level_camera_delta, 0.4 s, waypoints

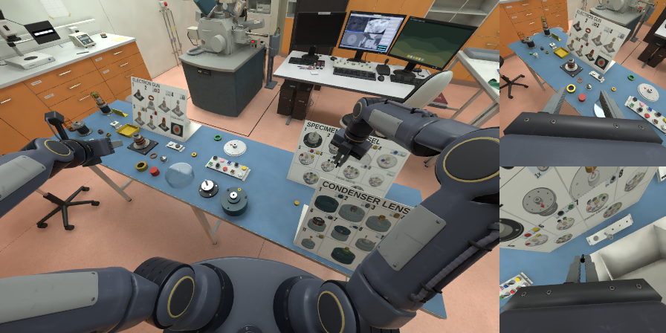R 341 497 432, 0 100 1, 66 0 -75, 9. L -474 396 418, -20 57 79, 97 0 24, 66. Base. Camera 727, 0 77 64, 100 0 0

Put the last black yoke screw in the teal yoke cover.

R376417564499468500491 L500500500 B500500500
